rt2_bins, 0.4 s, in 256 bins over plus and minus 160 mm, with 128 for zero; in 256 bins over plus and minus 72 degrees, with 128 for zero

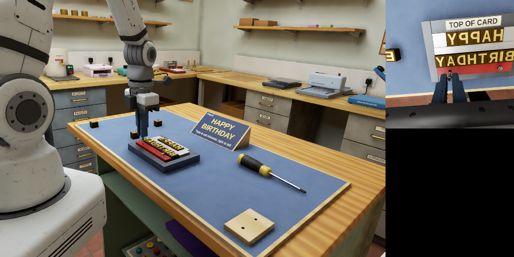R 413 -56 78, 1 -1 -100, -50 -87 0, 8. Base. Camera -251 -420 360, 90 28 -33, 32 -95 5

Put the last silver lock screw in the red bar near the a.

0 127 128 123 130 127 128 243 128 128 128
